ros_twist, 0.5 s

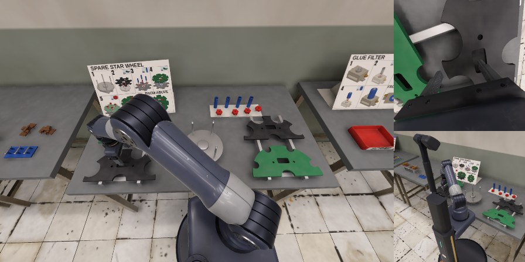R 382 486 48, 0 0 -100, -100 3 0, 87. Base. Head -3 54. Camera 14 152 734, 58 -3 -81, -5 -100 0

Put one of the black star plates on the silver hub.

twist: {linear: {x: 0.000, y: 0.001, z: -0.007}, angular: {x: 0.00, y: 0.00, z: 0.00}}
gripper: {position: 0.047}
cmd_vel: {linear: {x: 0.000, y: 0.000}, angular: {z: 0.000}}
head: {pan: 0.00, tilt: 0.00}
